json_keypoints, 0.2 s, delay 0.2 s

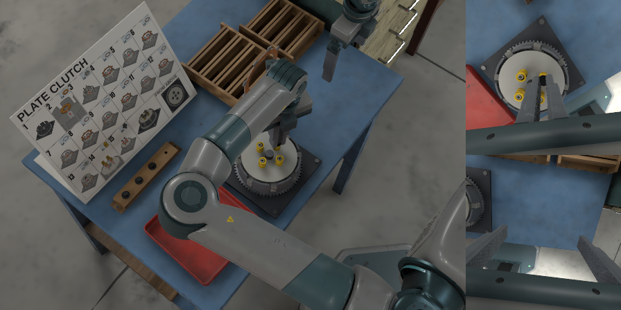R 511 -245 978, 0 0 -100, 0 -100 0, 128. L 521 -5 891, -1 0 -100, -44 -90 0, 11. Camera 191 574 2140, 28 -34 -90, -77 -63 0
{"right": {"points": [511.3, -244.7, 1098.5, 511.0, -170.7, 978.5, 511.0, -318.7, 978.5]}, "left": {"points": [522.1, -4.4, 1010.7, 514.5, -18.4, 890.7, 528.2, 9.4, 890.6]}}

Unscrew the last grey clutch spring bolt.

{"right": {"points": [511.4, -244.6, 1098.6, 511.3, -170.7, 978.6, 511.3, -318.7, 978.7]}, "left": {"points": [521.9, -4.8, 1010.8, 528.5, -17.0, 890.8, 514.6, 7.3, 890.8]}}
